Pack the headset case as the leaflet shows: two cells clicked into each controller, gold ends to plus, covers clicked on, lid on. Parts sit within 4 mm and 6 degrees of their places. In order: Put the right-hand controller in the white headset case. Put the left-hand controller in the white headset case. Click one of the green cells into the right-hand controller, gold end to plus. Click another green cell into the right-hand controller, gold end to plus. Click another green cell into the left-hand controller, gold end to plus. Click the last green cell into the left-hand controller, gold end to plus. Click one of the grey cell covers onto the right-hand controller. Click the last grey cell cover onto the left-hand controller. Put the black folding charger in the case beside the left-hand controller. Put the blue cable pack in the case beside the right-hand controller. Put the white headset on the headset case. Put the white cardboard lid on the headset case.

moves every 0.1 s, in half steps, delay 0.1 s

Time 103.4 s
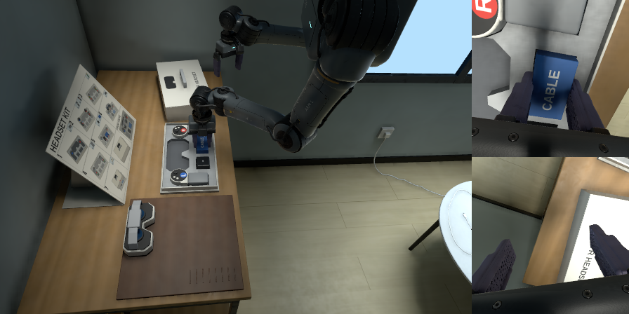C548 R506678526500600500419500441094e590641536 L485719460500600500599500510042e552645405

hold
L500502500500500500510
L500502500500500500505
hold
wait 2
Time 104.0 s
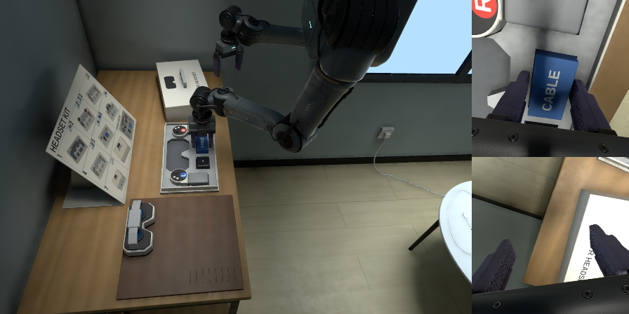C548 R506678526500600500419500441094e590641536 L485719459500600500599500510052e552645405

hold
hold
hold
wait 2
L499482499
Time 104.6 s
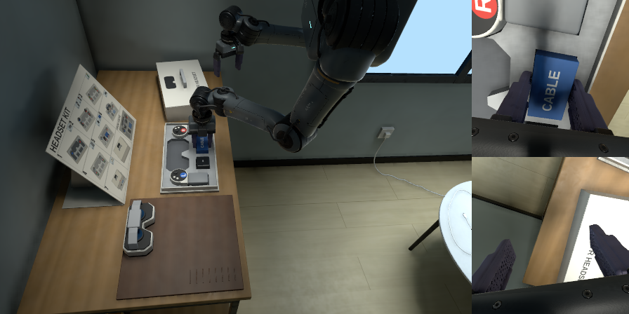C548 R506678526500600500419500441094e590641536 L485719460500600500599500510047e552645405

L497462497
L492432488
L487410474
L475412442
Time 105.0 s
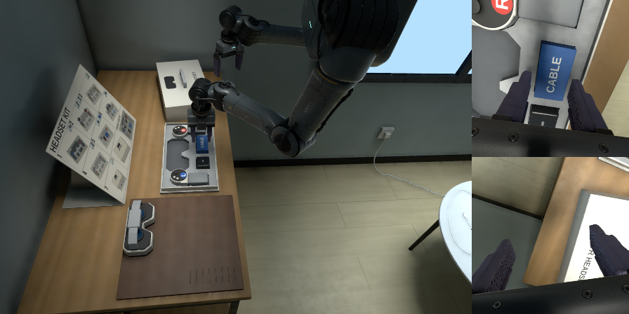C548 R506678526500600500419500441094e590641536 L483705457499600500599501510047e550646398

L463428413499500499503e491504444
L451454394
L447480384
L448494381
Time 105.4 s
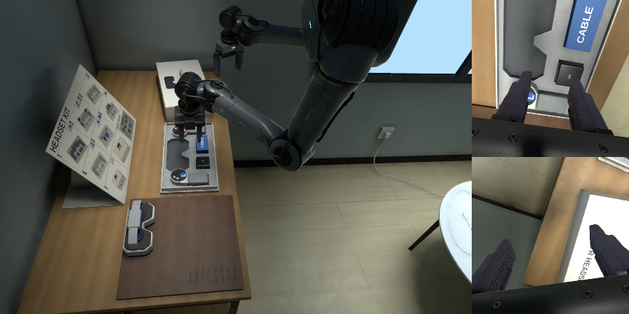C548 R506678526500600500419500441094e590641536 L473694434500600500599500510050e549646388

L448498381500498500500
L446500382
L445500381
L445500381
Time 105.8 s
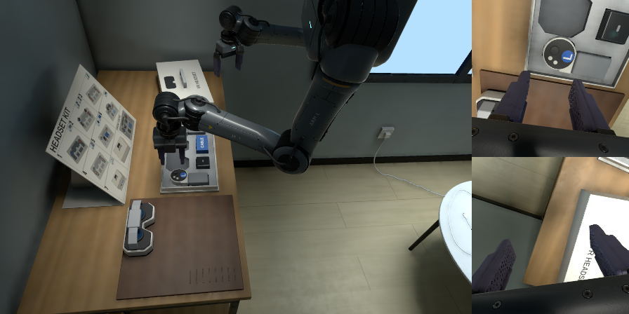C548 R506678526500600500419500441094e590641536 L461694408500600501599500511050e548646387

L445500381
L446500382
L447502384
L454506394
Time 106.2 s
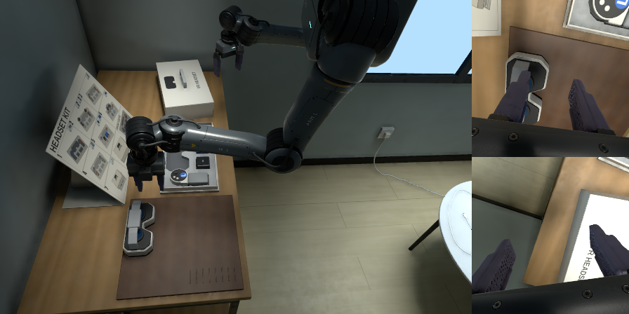C548 R506678526500600500419500441094e590641536 L449694381500600501599500511050e539644385

L460510410
L472514439
L484514466
L494510487
